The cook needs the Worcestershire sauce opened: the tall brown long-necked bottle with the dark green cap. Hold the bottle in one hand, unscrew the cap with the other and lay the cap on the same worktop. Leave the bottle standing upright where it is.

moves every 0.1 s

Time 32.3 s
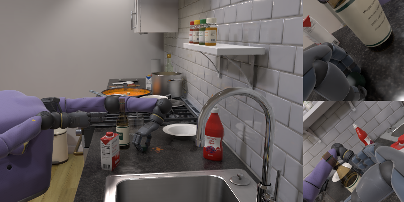C512 R438581554542516589590500457083t517488604i526592607m507592607e359591464 L490619559496600497576505565024t517481605i526441607m507441607e451583612

Lt500506500i500494500m500494500
L498497500t500515500i500485500m500484500
L498493500t500516500i500488500m500487500
L498488500t499510500m500491500
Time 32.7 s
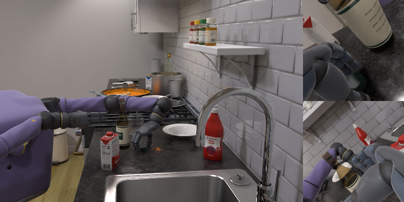C512 R438581554542516589590500457083t517488604i526592607m507592607e359591464 L490617559496600497576505565050t517494606i526428607m507428607e451582612

L498478500500498500500t499502500m500498500
L498467500500496500500t500498500
L499457501500492500500
L501451501500488499500t500498500
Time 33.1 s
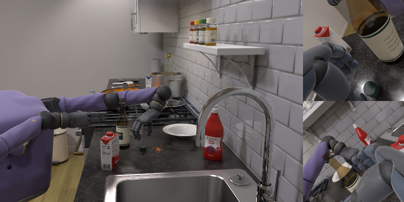C512 R438581554542516589590500457083t517488604i526592607m507592607e359591464 L490602559496600497570505572051t517493605i526427607m507427607e451577612

L502450501500485499500
L502454501500484500500e495478497
L500466501500488500500
L499478501500492500500
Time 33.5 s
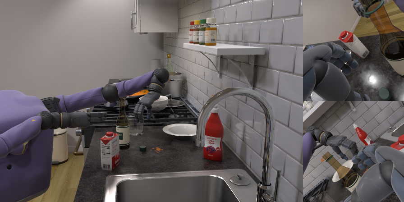C512 R438581554542516589590500457083t517488604i526592607m507592607e358590464 L491585559497600496554505584050t517493605i526427607m507427607e449568612

L499489501
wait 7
L498499500
hold
hold
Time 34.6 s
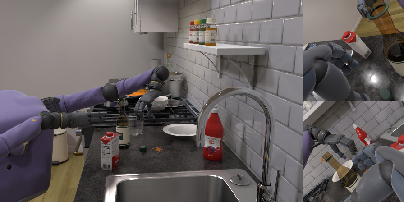C512 R438581554542516589590500457083t517488604i526592607m507592607e358590464 L492584560497600496552505585050t517493605i526427607m507427607e449567612

L497499499
hold
hold
hold
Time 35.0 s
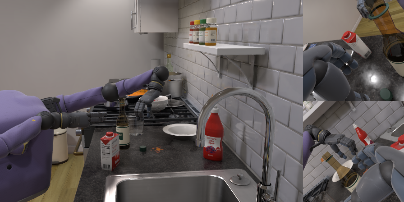C512 R438581554542516589590500457083t517488604i526592607m507592607e358590464 L492584559497600496552505585050t517493605i526427607m507427607e449568612

hold
hold
hold
hold
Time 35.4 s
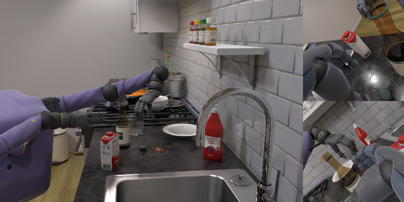C512 R438581554542516589590500457083t517488604i526592607m507592607e358590464 L492584559497600496552505585050t517493605i526427607m507427607e449568612

done
